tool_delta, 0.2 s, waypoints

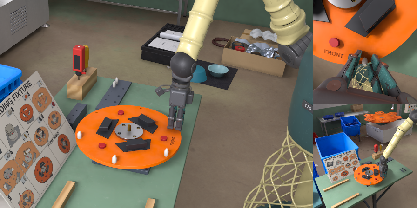R 139 800 1228, 0 100 -1, 22 1 98, 29. Base. Camera 911, 4 51 86, 100 -9 0

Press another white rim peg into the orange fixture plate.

R499500490500500500501 B500500500
